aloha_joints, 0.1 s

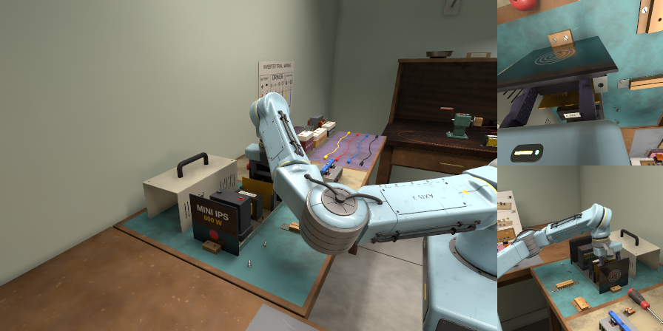R joints -47 94 -113 98 35 134 169, 585 40 894, 1 -17 -99, -100 0 -1, 59. Torso joints 455. Camera 276 684 1209, 48 -79 -37, -86 -52 -1
[-0.824, 1.640, -1.980, 1.704, 0.605, 2.345, 2.942, 0.81, 0.455]

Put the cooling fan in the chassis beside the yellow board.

[-0.823, 1.640, -1.975, 1.699, 0.600, 2.346, 2.942, 1.00, 0.454]
